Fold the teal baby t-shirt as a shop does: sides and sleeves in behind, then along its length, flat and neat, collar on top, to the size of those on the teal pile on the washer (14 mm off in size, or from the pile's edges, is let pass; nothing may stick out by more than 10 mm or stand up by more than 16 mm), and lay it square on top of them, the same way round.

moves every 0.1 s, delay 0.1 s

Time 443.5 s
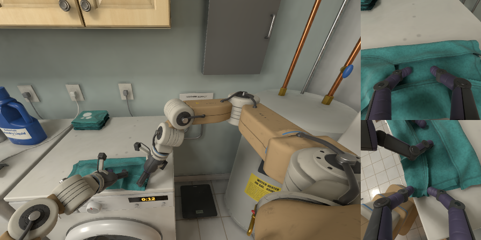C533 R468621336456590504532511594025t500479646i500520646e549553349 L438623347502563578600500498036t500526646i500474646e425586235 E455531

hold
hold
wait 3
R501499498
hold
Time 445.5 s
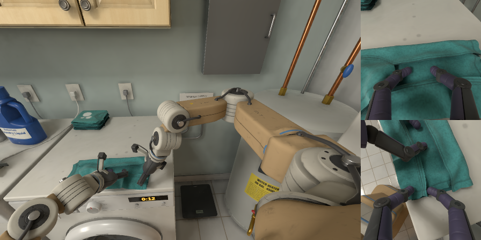C533 R468621340459590514533500594025t500479646i500520646e545549349 L438623347502563578600500498036t500526646i500474646e425586235 E455531

hold
hold
hold
R500498500502501500500
R499497502503502500500
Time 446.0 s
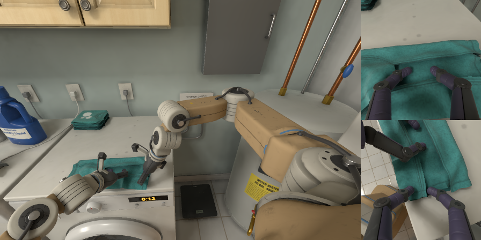C533 R468621340459590514533500594025t500479646i500520646e545549349 L438623347502563578600500498036t500526646i500474646e425586235 E455531

R499497503503501499500
R499498502503501499500
R500499502503501499500
R500498503502501499500
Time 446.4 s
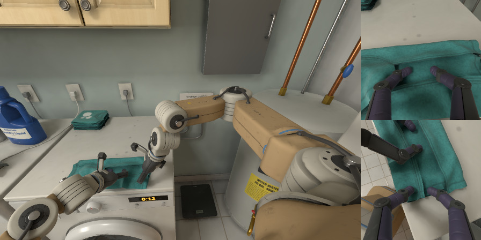C533 R468621342460590519535496594025t500479646i500520646e543549349 L438623347502563578600500498036t500526646i500474646e425586235 E455531

R499498503502500499500
R499498502
hold
hold
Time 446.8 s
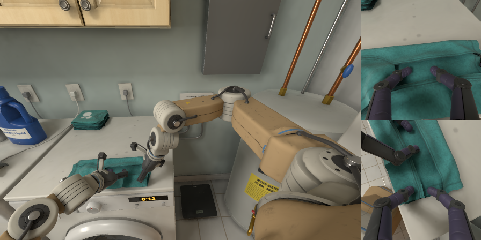C533 R467621344461590521535494593025t500479646i500520646e542548349 L438623347502563578600500498036t500526646i500474646e425586235 E455531

hold
R500499498499500500500
R500499497497499501500
R500499497496499501500
R500499498495499502500
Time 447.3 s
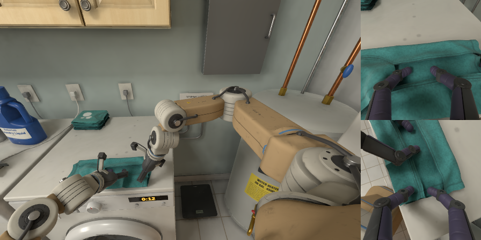C533 R467621343461590517534497594025t500479646i500520646e544549349 L438623347502563578600500498036t500526646i500474646e425586235 E455531

R500500499495499502500
R500500500495499502500
R500500500497499501500
hold
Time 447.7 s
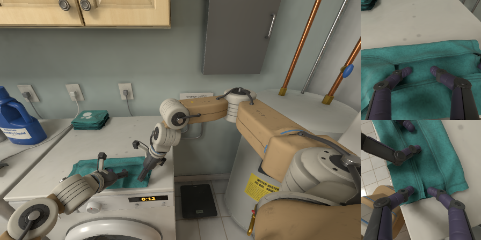C533 R467621343458590511533504594025t500479646i500520646e547550349 L438623347502563578600500498036t500526646i500474646e425586235 E455531

R500500498
L500499498
R501500498
hold
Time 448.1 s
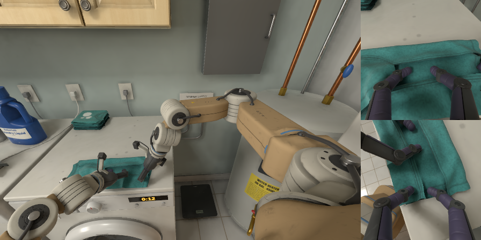C533 R467622343458590511533504594025t500479646i500520646e547550349 L438623347502563578600500498036t500526646i500474646e425586235 E455531

R500499499 Lt500501500
R500499499 L500499498i500499500
hold
R500499499
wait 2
R500499497 L500499498500501500500
R500499496500501500500 L500499497
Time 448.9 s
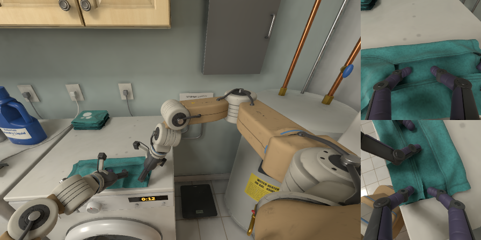C533 R467622343458590511533504594025t500479646i500520646e547551349 L438623347502563578600500498036t500527646i500474646e425586235 E455531

R500499494500502500500 L500499496500502500500
R500499493500502500500 L500499495500502500500
R500499492500502500500i500501500 L500499494500503500500
R500499492500503500500 L500499494500503500500i500499501
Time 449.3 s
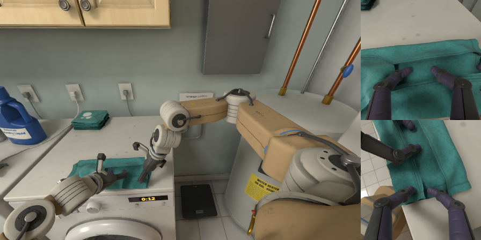C533 R467622342458590511535504594024t500479646i500520646e546551349 L438623346503563578600500496037t500527646i500474646e424586235 E455531

R500499492500503500500 L500499495500503500500
R499499491500503500500 L500499495500503500500
R499499491500503500500 L500499494500503500500
R499499492500503500500 L500499494500503500500
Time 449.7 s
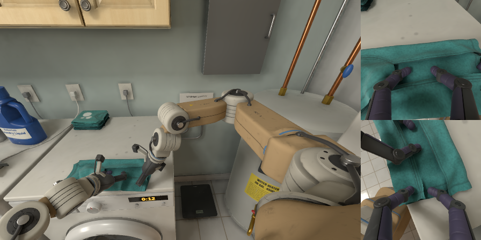C533 R467622339458590513539505592025t500479646i500521646e544551349 L438623345507563578600500491037t500527646i500473647e423587234 E455531

R500499492500502500500 L500499494
R500499492500502500500i500499501 L500499495499502500500
R500499493500502500500 L500499496499502500500
R499499495 L500499496500502500500i500500499
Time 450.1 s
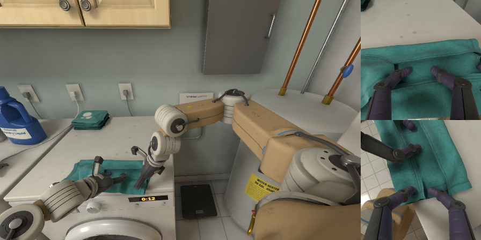C533 R467622336459590514542505591025t500479646i500521647e542551349 L438623343509563577599500488037t500527646i500473647e422588233 E455531

hold
R500499497
R500499498
hold
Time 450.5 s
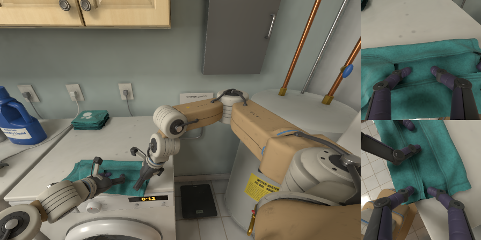C533 R467622335459590515543505590024t500479646i500520647e541551349 L438623343510563577599500486037t500527646i500473646e421588232 E455531

hold
R500496498i500500499 L500496499i500500501
R500493498i500501499 L500493498
R500489499 L501488497
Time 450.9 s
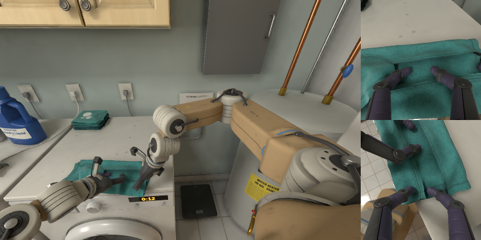C533 R467621335459590515543505590024t500479646i500520646e541550348 L438622342510563577599500486037t500527646i500473647e421588232 E455531

R501487499500501500500e498487499 L501485495
R503487500499504501500e502485500 L501486491502502503500
R505490500498507503500e508491501 L502488487503504506500
R506492500497508504500e511497501 L503490485504505508500
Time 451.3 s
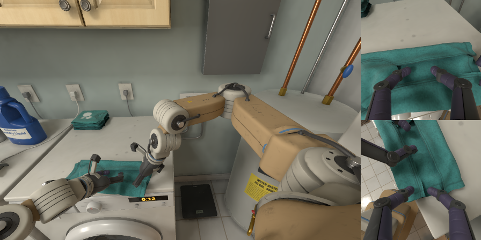C533 R467618336459590515546506589025t500479646i500521646e542546349 L438618340510562578599503485037t500527646i500473647e420588231 E455531

R506492501497509504500 L504490485504505509500
R506493501496509504500 L504492485504505509500
R506492501497508504500t500499500 L504492486504505508500
R506493500497508504500 L505493486504505508500
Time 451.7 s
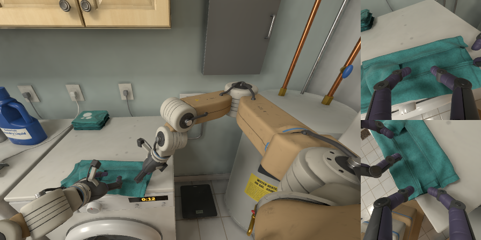C533 R470615337455588517557514581025t500479646i500521646e548545349 L440614334508558581596518478037t500527646i500473647e415592225 E455531

R505493501497509505500 L505494486504505508500
R505494501497509505500 L505495487504504508500e490502491
R505495501497509504500i500501500 L506496487504504508500
R505495501497508504500 L506497487504505508500
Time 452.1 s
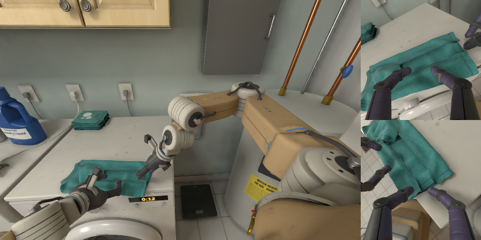C533 R472613338451585519566522572026t500478646i500521646e552545349 L442612329506554584591531474037t500527646i500473647e412593221 E455531

R504496501497508504500 L506498487504505509500
R504497501497509504500 L507499487504506509500
R504497501496509504500t500499500 L507500486505506510500
R504498501496509505500 L507501485505506510500
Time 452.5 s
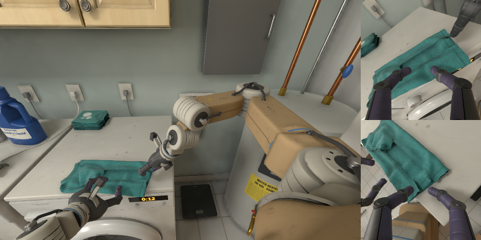C533 R474612339449583521573529562027t500478646i500522646e556546349 L444612324506550586584544469037t500527646i500473647e408594216 E455531

R504498501497510505500 L508502485505506511500
R503499502497511505500 L509503486505506511500
R503499502496510505500i500501500 L510503486505506511500e492499491
R503499501496510505500 L510503487505506510500e493498492
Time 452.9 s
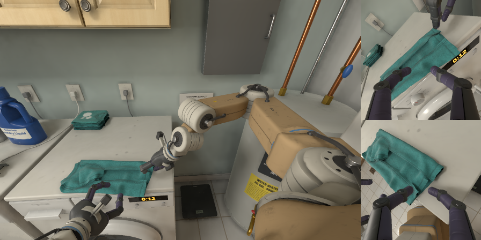C533 R475612340446581524578538549028t500477646i500522646e559548349 L448614319506545589573559465037t500527646i500473647e405595212 E455531

R503498501496511505500 L510504487506506510500e494499493
R503499501496511505500 L510504488506506510500
R503500502496511505500 L510505489505505511500t500499500
R503499502497510506500 L510504491505505511500
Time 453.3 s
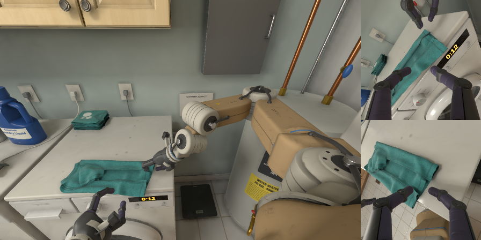C533 R476612341444578528582545536029t500477646i500523646e560548349 L452615315507539592562570465037t500527646i500473647e403595209 E455531

R503499502496510506500 L510504493505506510500
R503500502496510505500 L509504496505506509500
R502500501496511505500t500499500i500501500 L509504497505505509500i500501500
R502500501496511505500 L509504498505505509500
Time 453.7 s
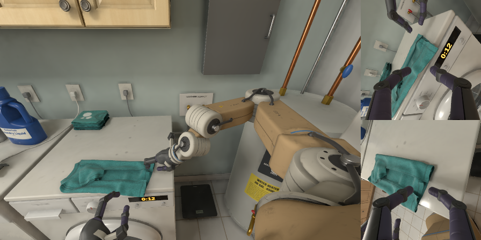C533 R477612343443576532582553521029t500477646i500523646e563550348 L455618313510534593548580465036t500526646i500473647e404596208 E455531

R502501502496511505500 L509504498505505509500
R502501502496511505500 L509505498504505509500
R502501502497510505500 L509505499504505509500
R502502502497510505500 L509504500504505508500e503499505
